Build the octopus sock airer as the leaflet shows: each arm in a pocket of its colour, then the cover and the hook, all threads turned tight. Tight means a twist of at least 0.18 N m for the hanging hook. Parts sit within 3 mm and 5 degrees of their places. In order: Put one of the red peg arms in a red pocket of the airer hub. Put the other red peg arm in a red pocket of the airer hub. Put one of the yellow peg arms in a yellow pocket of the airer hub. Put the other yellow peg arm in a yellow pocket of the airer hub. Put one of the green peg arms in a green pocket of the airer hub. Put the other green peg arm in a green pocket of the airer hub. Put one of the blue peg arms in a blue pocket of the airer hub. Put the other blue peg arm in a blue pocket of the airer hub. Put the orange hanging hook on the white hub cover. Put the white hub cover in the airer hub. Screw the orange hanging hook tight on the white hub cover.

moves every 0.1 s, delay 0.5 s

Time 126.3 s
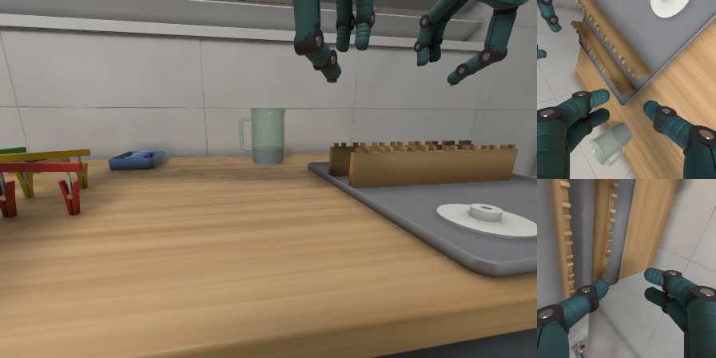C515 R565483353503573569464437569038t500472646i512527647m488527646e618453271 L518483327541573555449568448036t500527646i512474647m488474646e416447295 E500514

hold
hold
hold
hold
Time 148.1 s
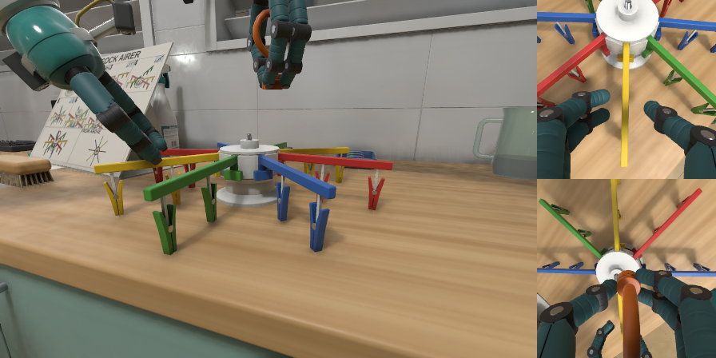C515 R496490335499600507545507411017t500483646i512517647m488516646e563448300 L461510325554580526543500410036t500527646i512475646m488474647e371462264 E500514

hold
Lt500498500i500501500m500502500
R504502503 L500499501t500495500i500504500m500505500
R510506506 L499499501500501500500t500495500m500505500
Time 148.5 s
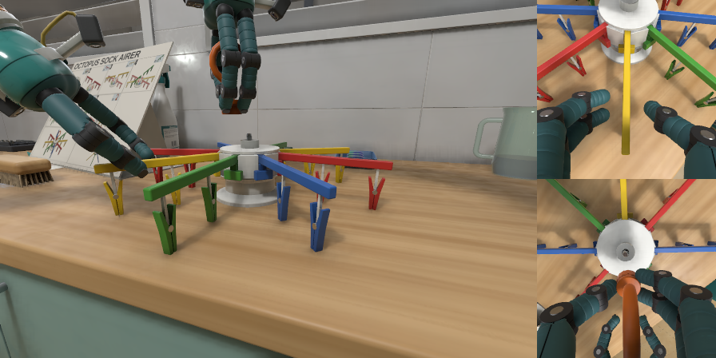C515 R485497336500600500545500411017t500483646i512517647m488516646e550452301 L458513324559575528543500410036t500527646i512475646m488474647e368463258 E500514

R513509507 L499499501t500495500i500504500m500505500
R513510507499500500500 Lt500495500i500504500m500505500
R509509505 Lt500495500i500504500m500505500
R503509502 Lt500495500i500504500m500505500
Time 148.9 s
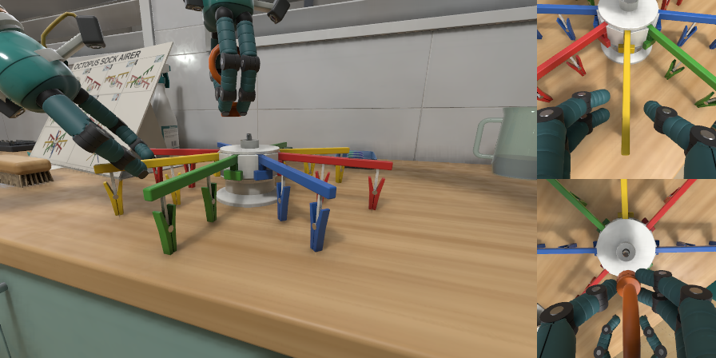C515 R485498335500600500545500411017t500483646i512517647m488516646e550453301 L458513324559575528543500410036t500527646i512475646m488474647e368463258 E500514

R500507500 Lt500495500i500504500m500505500
R499506500 Lt500495500i500504500m500505500
R500504500 Lt500495500i500504500m500505500
Lt500495500i500504500m500506500
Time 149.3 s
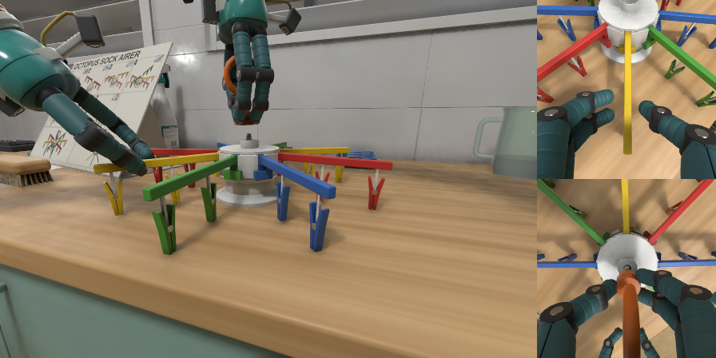C515 R490501338500600500545500411017t500483646i512517647m488516646e554455301 L458513324560575528542500409024t500521645i512479646m488480647e368463258 E500514

Lt500495500i500504500m500506500
R500501500t500508497i500492497 Lt500499500i500504500m500503500
Li500505500m500501499
R500502500500513500500t500514494i500487495m500491497 Lt500501499i500505500
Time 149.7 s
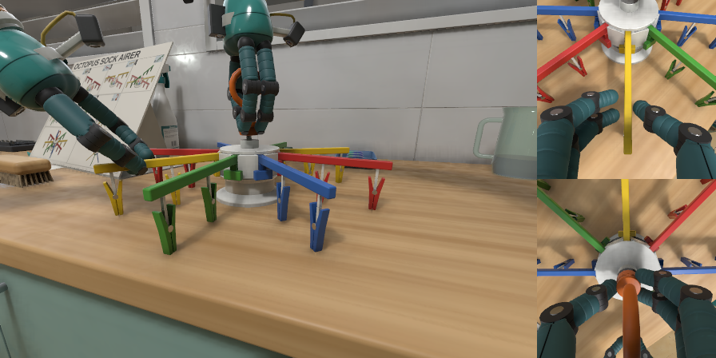C515 R491504339500600499545499411017t500483646i512517647m488516646e555457302 L458513324560575528542500409013t500515645i512484646m488486647e368463258 E500514

R501502500500531500500t500521490i500482493m500485494 Lt500498499i500500499m500503499
R501502500500541500500t500525488i500479492m500482493 Lt500493498i500502499m500506499
R501502500500544500500t500527486i500477490m500481492 Lt500489496i500504498m500508497
R501502500500545500500 Lt500488495i500508497m500510496
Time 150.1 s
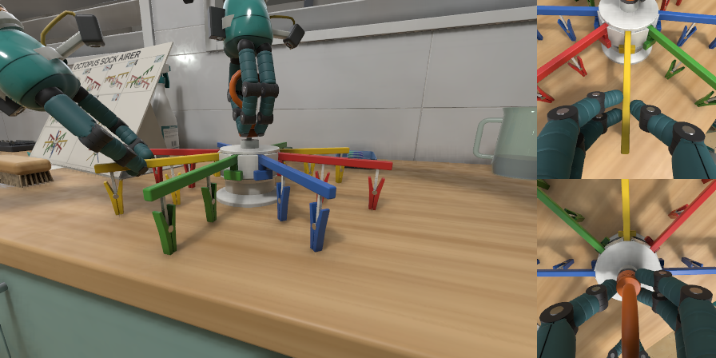C515 R491504339500600499545499411017t500483646i512517647m488516646e555457302 L458513324560575528542500409006t500512646i512489646m488490648e368463258 E500514

R501502500500544500500i500477490
R501502500500545500500t500527486
R501502500500545500500
R501503500500544500500
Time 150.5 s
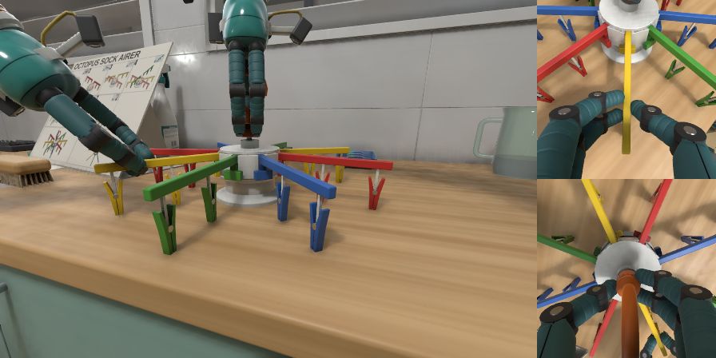C515 R491505339500600500501500400015t500484645i512516646m488514646e555457302 L458513324560575528542500409004t500511646i512490646m488490647e368463258 E500514

R501502499500544500500
R501502499500545500500
R501502499500545500500
R500502499500544500500
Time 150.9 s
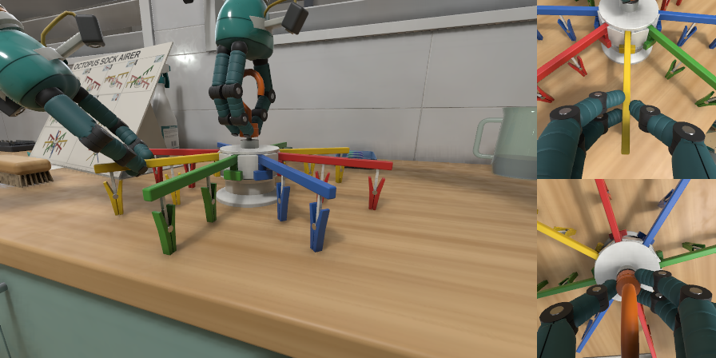C515 R491505339500600500439500420014t500484645i512516646m488514646e555458302 L458513324560575528542500409003t500510645i512490646m488491647e368463258 E500514

R500502499500545500500
R500502499500545500500
R500503499500545500500
R499503499500544500500
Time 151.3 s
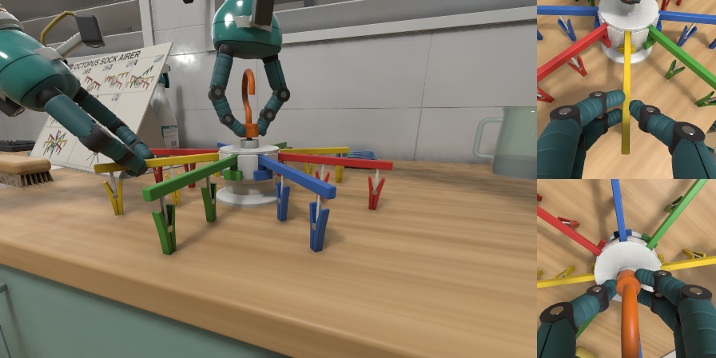C515 R492505339500600500403500474014t500484645i512516646m488514646e555458302 L458513324560575528542500409003t500510645i512490646m488491647e368463258 E500514

R499502499500545500500
R499503499500545500500
R499503499500544501500
R499502500500544501500
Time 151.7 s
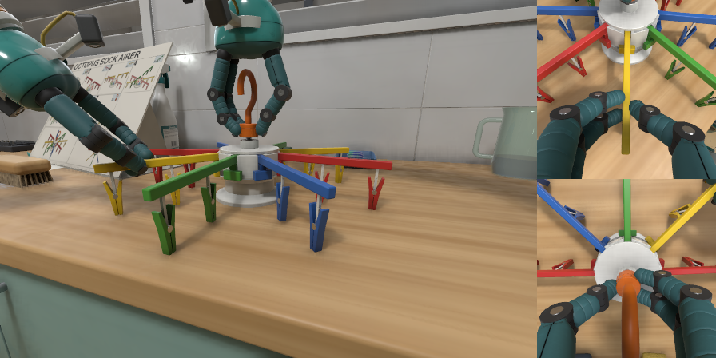C515 R492505339500600500408500538014t500484645i512516646m488514646e556459302 L458513324560575528542500409003t500510645i512490646m488491647e367463258 E500514

R499502500499545500500
R498503500499545500500
R498503500500545500500
R499503500500545500500
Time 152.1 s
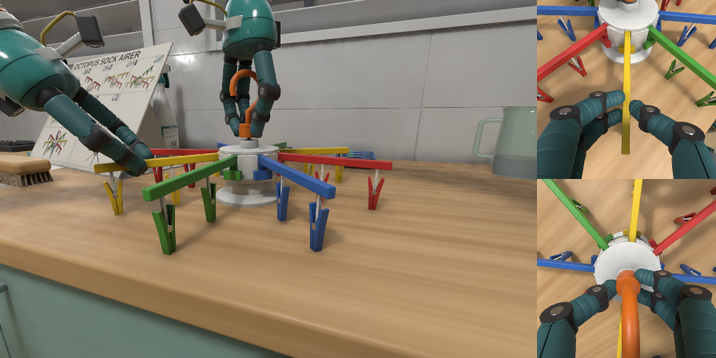C515 R492505338500600500450500587014t500484645i512516646m488514646e556459302 L458513324560575528542500409003t500510645i512490646m488491647e367463258 E500514

R499502501500544500500
R499502501500544500500
R499503501500545500500
R499503501500545500500
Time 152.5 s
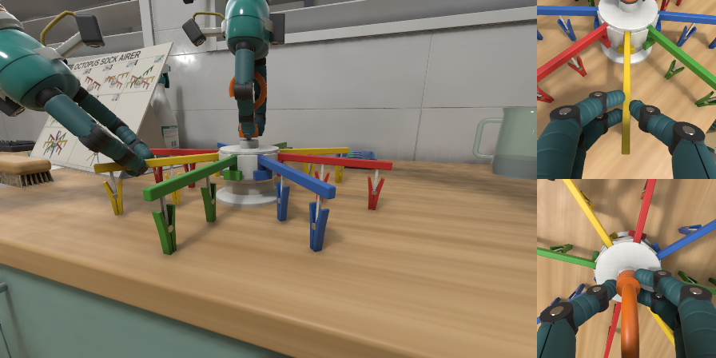C515 R492505338500600500514500599014t500484645i512516646m488514646e556460302 L458513324560575528542500409003t500510645i512490646m488491647e368463258 E500514

R499503501500545500500
R499503502500545500500
R500503502500544500500
R500502502500540500500
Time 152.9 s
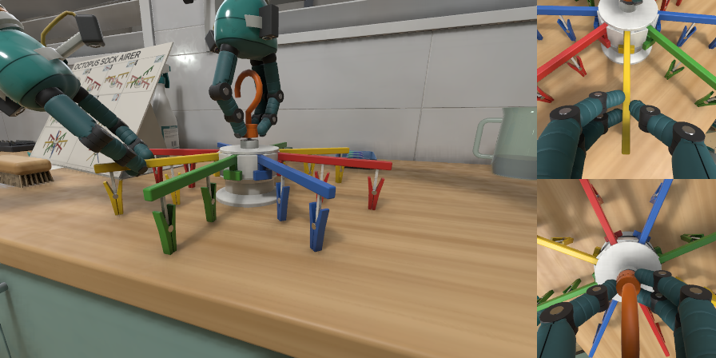C515 R491505338500600500571500570014t500484645i512516646m488514646e555461302 L458513324560575528542500409003t500510645i512490646m488491647e368463258 E500514

R500502501500524500500
hold
hold
R501500501t500524488i500479491m500484494
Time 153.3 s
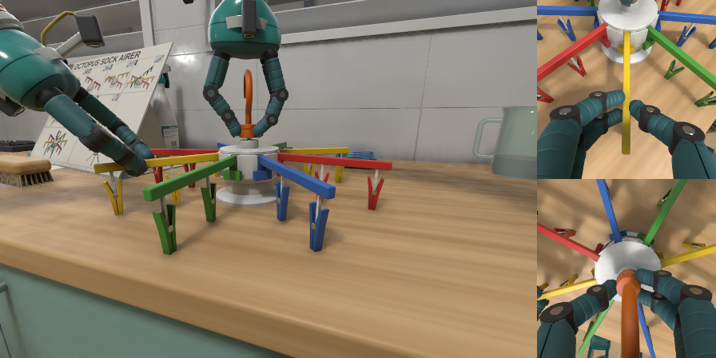C515 R491505338500600500599500513014t500484645i512516646m488514646e555461302 L458513324560575528542500409003t500510645i512490646m488491647e368463258 E500514

R501499501499499500500t500511496i500490497m500493498
R501498501500496500500t500499500i500501500m500501500
R500497501500488500500t500498500i500502500m500501500
R500497501500470500500t500498500i500503500m500503500
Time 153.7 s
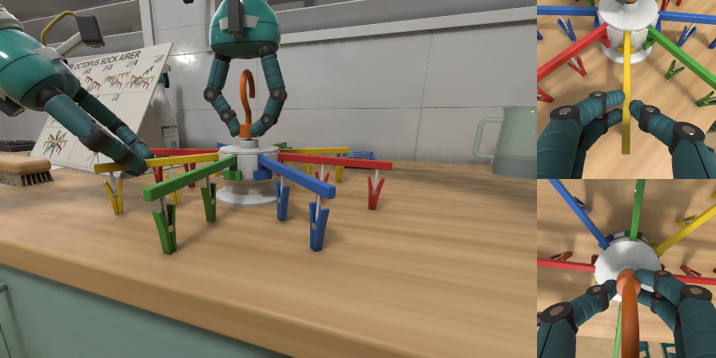C515 R491505338500600500599500484014t500484645i512517646m488514646e554462302 L458513324560575528542500409003t500510645i512490646m488491647e368463258 E500514

R500498500500452500500t500497500i500503500m500503500e500497500
R500500499500443500500t500492500i500507500m500509500
R500500499500440500500i500506500m500509500
R501500500500440500500m500507500
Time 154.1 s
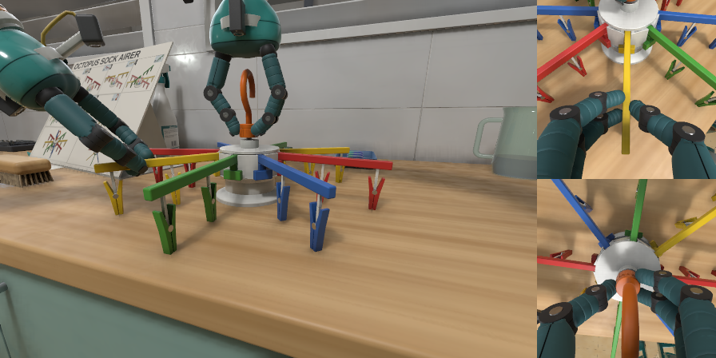C515 R491504338500600500599500488018t500482646i512518647m488515646e554462302 L458513324560575528542500409003t500510645i512490646m488491647e368463258 E500514

R501500500500441500500e502498500
R501501500500442500500
R500500500500441500500
R500500500500441500500
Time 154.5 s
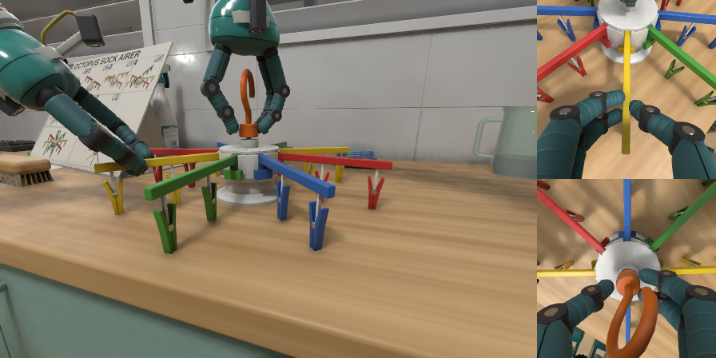C515 R491504338500600500583500556029t500476646i512523647m488521646e554461302 L458512324560575528542500409003t500510645i512490646m488491647e368463258 E500514

R500500500500441500500e500499500
R501501500500440500500
R501500500500440500500
R501501500500441499500
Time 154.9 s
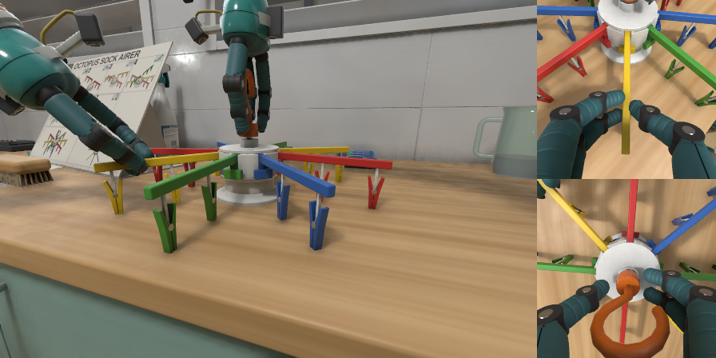C515 R491504338500600500511500599036t500473646i512526647m488526646e555461302 L458512324560575528542500409003t500510645i512490646m488491647e368463258 E500514

R500500501500442499500e500498499
R500500501500441500500
R500500501500441500500
R500500501500441500500
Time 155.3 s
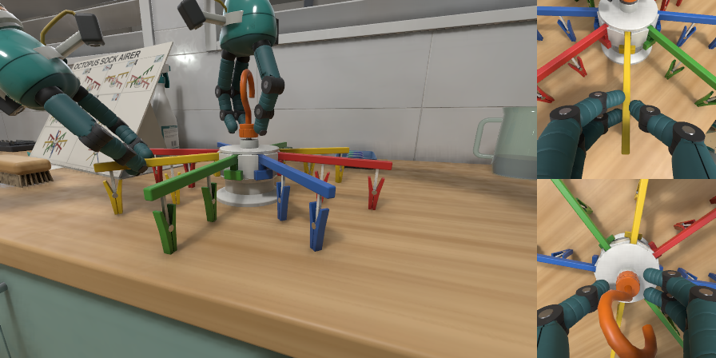C515 R492504338500600500430500571036t500473646i512526647m488526646e555461302 L458512324560575528542500409003t500510645i512490646m488491647e368463258 E500514

R499500501500441500500e499498500
R500500500500441499500
R500500500500441499500
R499500500500441500500
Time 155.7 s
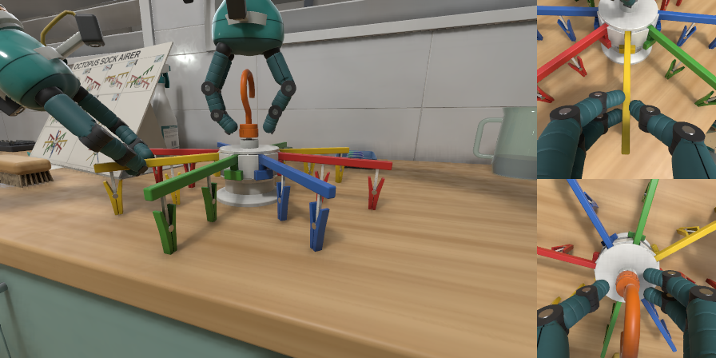C515 R492504338500600500400500492036t500473646i512526647m488526646e555461302 L458513324560575528542500409003t500510645i512490646m488491647e368463258 E500514

R499500500500441500500
R499500500500442500500e501497499
R499500500500442500500
R500500500500441500500
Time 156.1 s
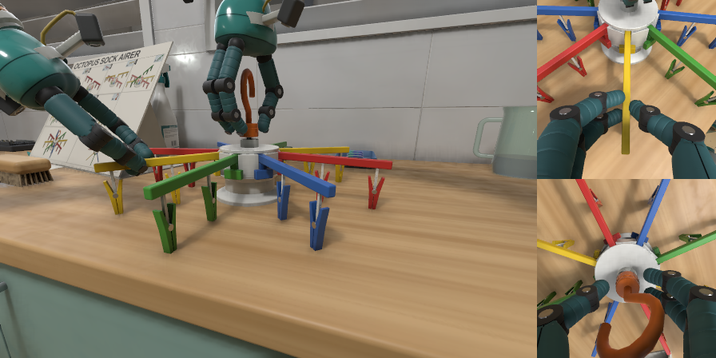C515 R492504338500600500442500418036t500473646i512526647m488526646e555461302 L458512324560575528542500409003t500510645i512490646m488491647e368463258 E500514

R500501500500445500500
R500500500500465500500
R499500500500487500500
R500500500
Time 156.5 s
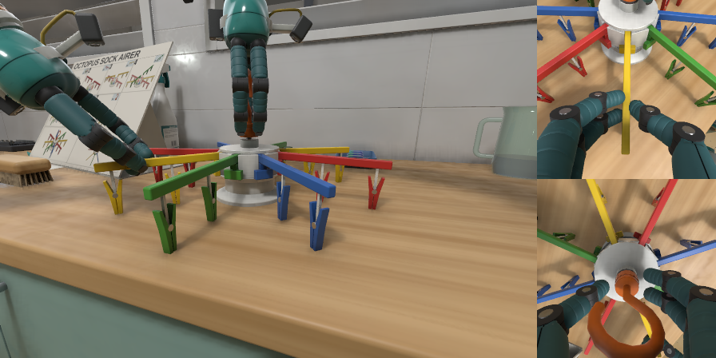C515 R491504339500600500526500403036t500473646i512526647m488526646e554461302 L458512324560575528542500409003t500510645i512490646m488491647e368463258 E500514

hold
hold
hold
Rt500505500i500495500m500496500
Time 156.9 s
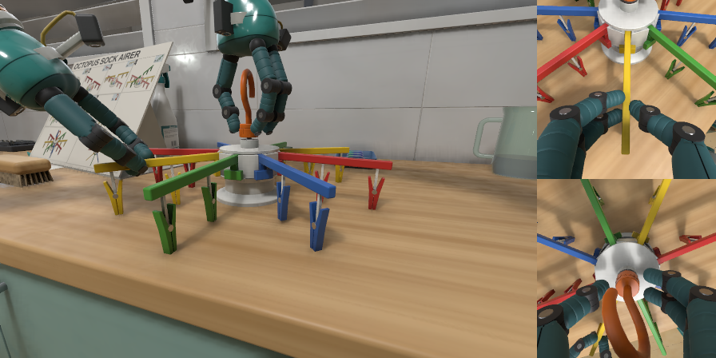C515 R491504338500600500578500437036t500473646i512526647m488526646e554461302 L458513324560575528542500409003t500510645i512490646m488491647e368463258 E500514

hold
R499500500500501500500t500505500i500495500m500496500
Rt500505500i500495500m500496500
Rt500505500i500495500m500496500
Rt500505500i500495500m500496500
R500500500500501500500t500505500i500498500m500496500
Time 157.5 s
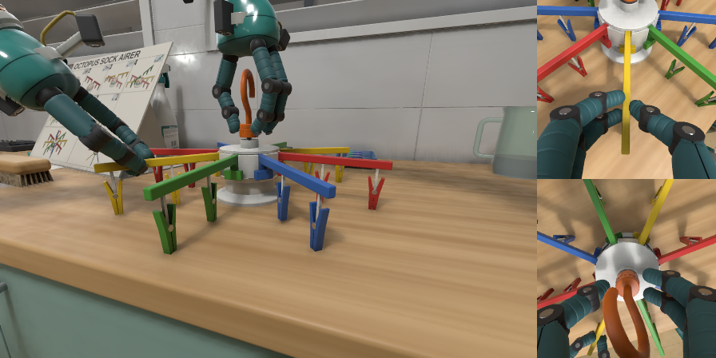C515 R491504338500600500578500438032t500475646i512524647m488525646e554461302 L458513324560575528542500409003t500510645i512490646m488491647e368463258 E500514

R500500500500505500500t500501500i500500499m500496501
R500500500500525500500m500496500
R501501501500547500500t500502499i500498499m500499500e501498500
R501501501500557500500t500513495i500490497m500493497
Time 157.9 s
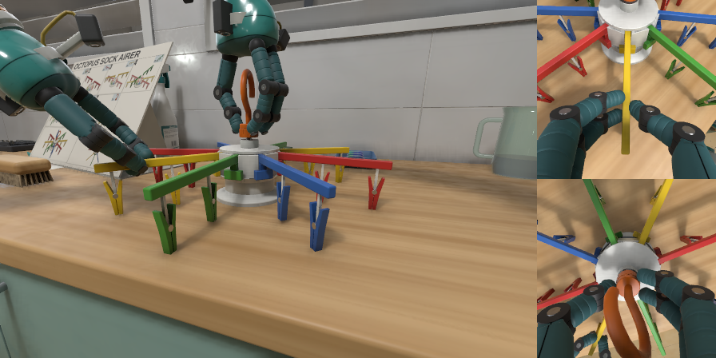C515 R491504338500600500578500437021t500481646i512519647m488520646e554461302 L458513324560575528542500409003t500510645i512490646m488491647e368463258 E500514

R501500501500560500500t500521491i500485495m500487494
R501500500500561500500t500522490i500484495m500485494
R501500499500560500500e502499500
R501500499500559500500i500484494
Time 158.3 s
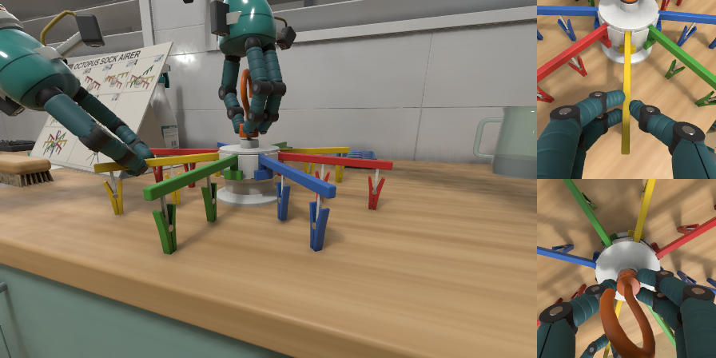C515 R491504338500600500559500420019t500482646i512519646m488517647e554461302 L458513324560575528542500409003t500510645i512490646m488491647e368463258 E500514

R501500499500560500500
R500500499500560500500
R500500499500560501500e501498500
R499501499500559501500
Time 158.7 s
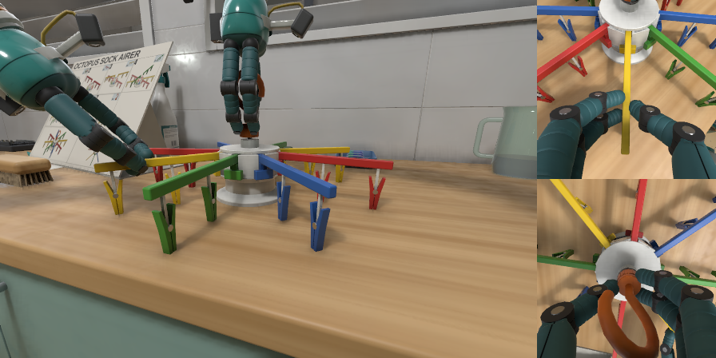C515 R491504339500600500475500403015t500484645i512517646m488516646e554461302 L458512324560575528542500409003t500510645i512490646m488491647e368463258 E500514

R499500499500559500500t500522489i500482493m500485493
R499501499500560500500t500524488i500481492m500484493 Lt500490496i500508496m500510495
R498501499500560500500t500526486i500479491m500482492e500499500
R499501499500559501500t500527485i500478491
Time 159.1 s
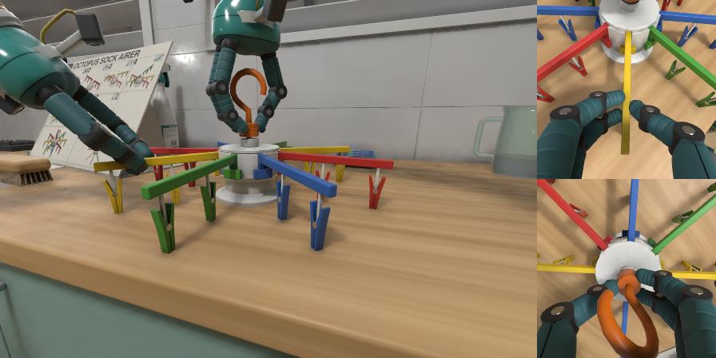C515 R492504339500600500409500458015t500484645i512517646m488515646e555461302 L458512324560575528542500409003t500510645i512490646m488491647e367463258 E500514

R498500500500559501500
R498500500500560500500m500482492
R498501500500560500500e498498500
R498501500500560500500
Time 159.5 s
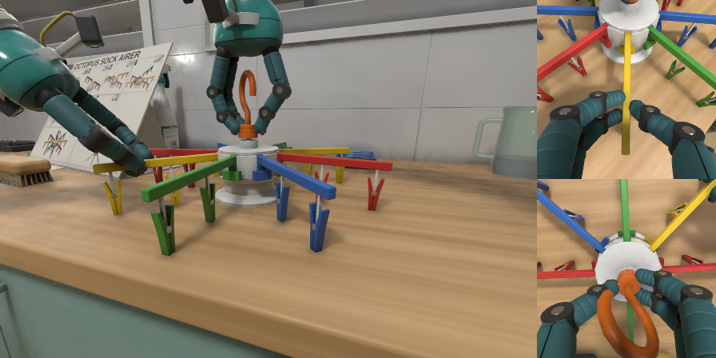C515 R492504338500600500410500544014t500484645i512517646m488514645e555462302 L458513324560575528542500409002t500510645i512491646m488491647e367463258 E500514

R499500501500559501500
R499501501500560501500
R499501501500560500500e498498500
R500501501500560500500
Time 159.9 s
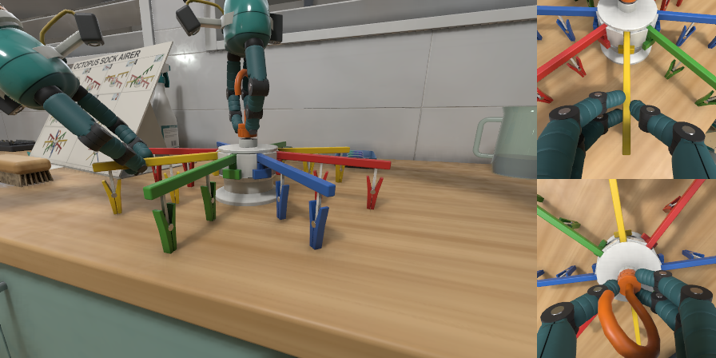C515 R491504338500600500478500597013t500485645i512517646m488514645e555461302 L458512324560575528542500409003t500510645i512491646m488491647e367463258 E500514

R500501501500561500500
R501501501500560500500
R501501501500555500500e500499500 L500500500
R501500501500535500500
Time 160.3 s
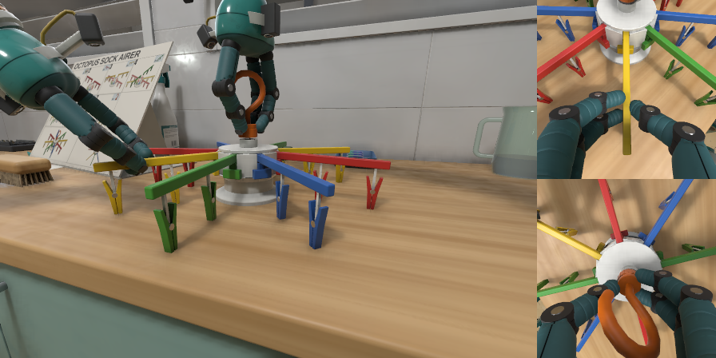C515 R491504338500600500561500579013t500485645i512517646m488514645e555461302 L458512324560575528542500409003t500511646i512491646m488491646e368463258 E500514

R501500501500513500500
hold
R501501500500500500500
hold
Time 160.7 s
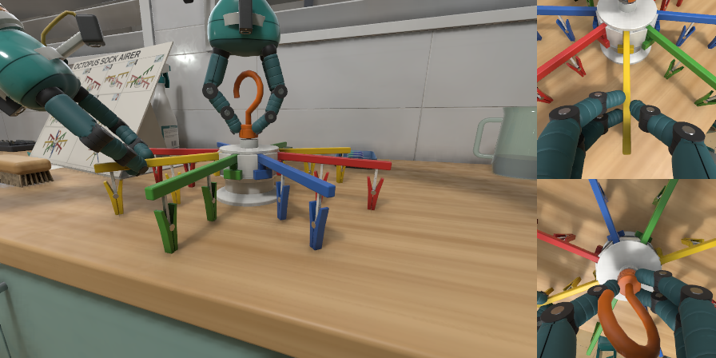C515 R491504338500600500600500503013t500485645i512517646m488514645e554461302 L458513324560575528542500409003t500511646i512491646m488491647e368463258 E500514

Rt500520490i500483493m500486494
Rt500507497i500494498m500495498
R502500501500499500500t500499500i500501500m500501500
R501500501500495500500t500498500i500502500m500502500
R501500501500488500500t500498500i500504500m500503500
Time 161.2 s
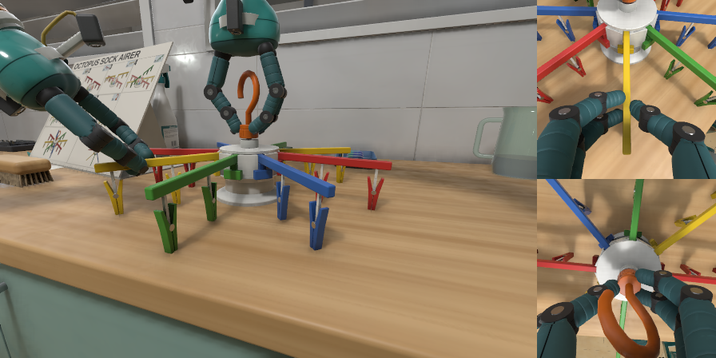C515 R490504338500600500598500482013t500485645i512517646m488514645e554461302 L458513324560575528542500409003t500511646i512491646m488491647e368463258 E500514

R501500501500470500500t500497500i500504500m500504500
R501500500500451500500t500492500i500507500m500510501
R500500500500443500500t500491500m500508501
R500500499500442500500e501498500
R500500499500440500500t500498500
R501500500500441500500
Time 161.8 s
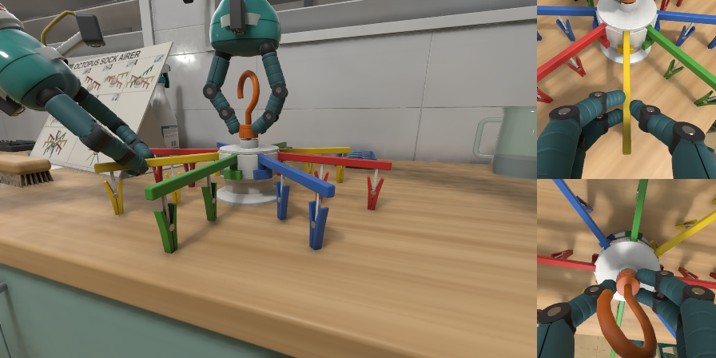C515 R491504339500600500600500490019t500481645i512519646m488516645e554461302 L458513324560575528542500409003t500511646i512491646m488491647e368463258 E500514

R501500500500441500500m500501500
R500500500500441500500e500498500 Li500507497m500509496
R500500500500441500500
R501500500500441500500
